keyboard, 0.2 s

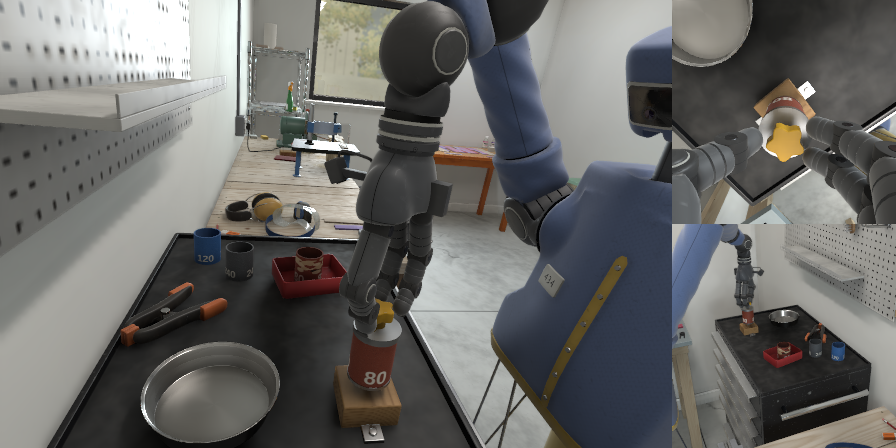R 75 236 374, 0 100 0, 55 0 83, 37, tips 0 -31 177, 15 29 178, -15 29 178. Camera 385, 4 36 93, 99 -10 0

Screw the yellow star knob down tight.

> d1 r1 q22 x1
